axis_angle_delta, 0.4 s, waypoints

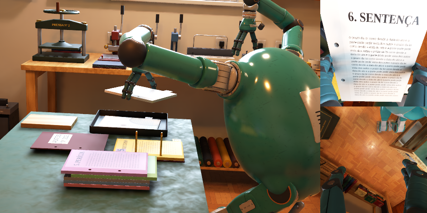R 309 -226 280, 0 0 -100, 0 100 0, 126, tips 0 -75 146, 12 74 147, -12 74 147. L 395 311 130, 1 -1 -100, 21 -98 1, 126, tips 0 90 135, 12 -89 137, -12 -89 137. Base. Camera -930 1461 538, 70 -67 -25, -68 -73 5

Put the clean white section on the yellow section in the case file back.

right position: -0.1 0.0 0.0; rotation: -0.10 -0.99 -0.01 0.1
left position: 0.0 0.0 0.1; thumb: 0.0 -2.7 1.1; index: 0.0 2.0 0.9; middle: 0.0 2.1 0.9
base: -0.1 -0.1 13.1
